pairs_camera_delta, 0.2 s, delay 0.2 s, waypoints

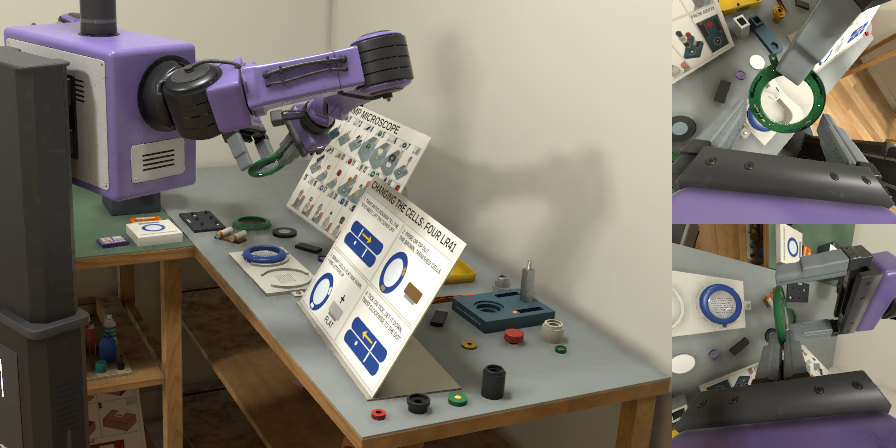R -106 -140 2052, -49 49 72, -44 -85 28, 8. L -160 -122 2079, 39 88 -25, -47 -4 -88, 94. Base. Camera 742, 4 -95 -31

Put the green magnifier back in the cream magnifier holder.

R: position x=+0 y=+0 z=+0 rotation rx=-0.1 ry=+0.2 rz=-0.1 grip=-8 | L: position x=+16 y=-9 z=-8 rotation rx=+0.0 ry=+0.0 rz=+0.0 | base forward=+0 left=+0 turn_left=+0.0
